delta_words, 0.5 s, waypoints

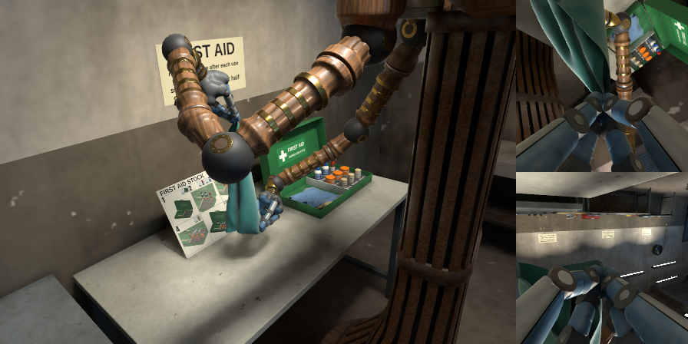R -27 718 1145, -25 17 -95, 65 -70 -30, 2, tips 0 -10 180, 8 3 183, -1 12 184, -11 -2 184. L -97 284 1137, 45 79 42, -73 6 68, 0, tips 0 9 181, 10 0 184, 0 -10 184, -9 0 183. Base. Camera 1678, -2 40 92, 100 5 0

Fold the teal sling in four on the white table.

R close 2t500527482i457497471m501455468r545502469 L right 0t500471480i455500469m500545469r545500469 B500499500
